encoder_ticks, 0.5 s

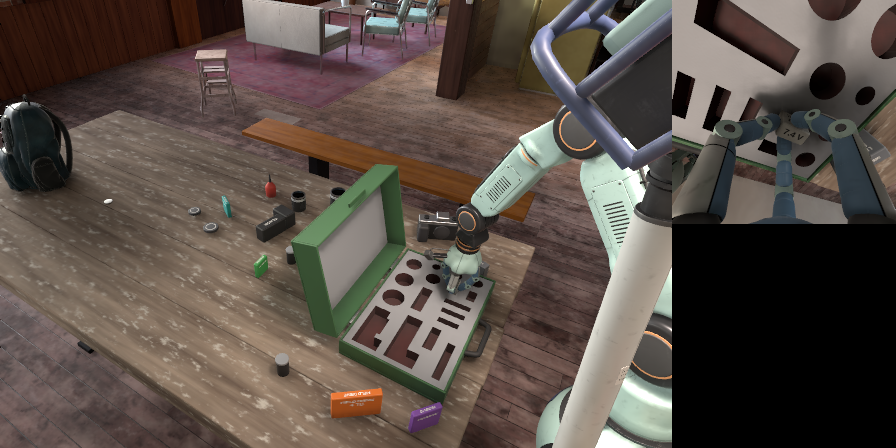R joints -13 29 119 -6 21 67, 414 100 70, 7 1 -100, 66 -75 4, 16, tips 0 -13 145, 15 9 146, -15 9 146. Torso joints 275. Base. Camera -299 671 921, 76 -25 -60, -30 -95 1
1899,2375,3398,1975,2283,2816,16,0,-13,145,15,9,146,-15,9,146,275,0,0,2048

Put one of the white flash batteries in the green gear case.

1899,2376,3399,1974,2281,2817,27,0,-18,146,19,11,146,-19,11,146,275,0,0,2048
